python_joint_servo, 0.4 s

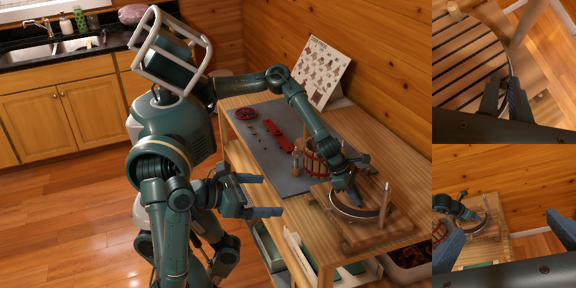R joints 14 44 50 142 -93 95 7, 353 -330 438, 87 39 -31, 41 -91 0, 110. L joints 101 4 -126 71 -94 41 55, 617 -8 146, 47 -15 -87, -33 -94 -2, 13. Torso joints 419. Base. Camera 414 -1013 1047, -20 81 -55, 98 17 -10
right.servo_j([0.250, 0.771, 0.877, 2.476, -1.627, 1.654, 0.121])
right.gripper.move(0.110)
left.servo_j([1.766, 0.076, -2.207, 1.243, -1.639, 0.719, 0.965])
left.gripper.move(0.013)
torso.move(0.419)
base.move(0.000, 0.000, 0.000)

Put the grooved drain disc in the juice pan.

right.servo_j([0.251, 0.771, 0.879, 2.476, -1.626, 1.655, 0.122])
left.servo_j([1.744, 0.081, -2.174, 1.266, -1.703, 0.751, 1.008])
left.gripper.move(0.000)
